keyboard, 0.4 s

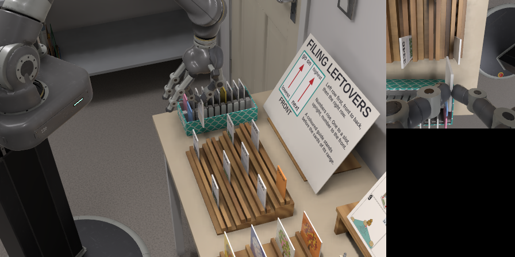R -26 949 1203, -10 99 -3, -96 -11 -27, 0, tips 0 -12 175, 30 99 175, 0 10 177, -30 95 176. Base. Camera 1946, -3 67 75, 100 5 0

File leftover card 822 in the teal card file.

> a14 f8 w82
